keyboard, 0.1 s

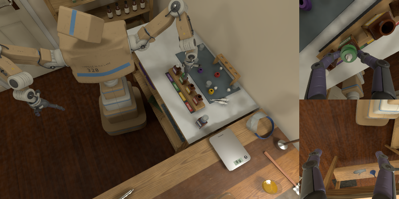R -620 960 380, 0 100 0, 97 0 25, 126, tips 0 -74 146, 0 74 147. L 239 1014 679, 0 100 0, -16 0 -99, 33, tips 0 24 145, 0 -25 146. Base. Camera 1145, -1 90 43, 100 1 0

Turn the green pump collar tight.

L> r1 thumb 0 6 1 index 0 -8 2
